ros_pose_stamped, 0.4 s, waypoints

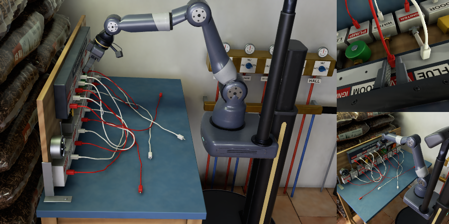R 686 -9 254, 50 0 -86, -1 100 0, 13. Base. Camera 447 1558 900, -7 -88 -47, -100 4 6
pose: {position: {x: 0.6859, y: -0.0087, z: 0.2544}, orientation: {x: -0.005, y: 0.965, z: 0.001, w: 0.261}}
gripper: {position: 0.0128}
base: {forward: 0.0000, left: 0.0000, turn_left: 0.000}

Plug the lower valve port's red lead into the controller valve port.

pose: {position: {x: 0.6854, y: -0.0089, z: 0.2547}, orientation: {x: -0.005, y: 0.965, z: 0.000, w: 0.261}}
gripper: {position: 0.0259}
base: {forward: -0.0008, left: -0.0003, turn_left: 0.000}
